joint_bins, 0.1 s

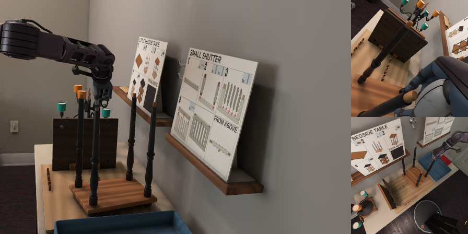R joints 95 58 -104 95 120 -55 -52, 492 -190 416, 0 -1 -100, 24 97 -1, 14, tips 12 21 104, 13 58 105, 5 37 62, -8 33 54, -18 33 48. Torso joints 898. Base. Camera 271 -1473 707, 36 91 -23, 93 -35 9

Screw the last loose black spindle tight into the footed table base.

125 121 133 116 133 110 104 28 128 128 128 128 128 128 128 128 128 128 128 128 128 128 128 128 128 128 128
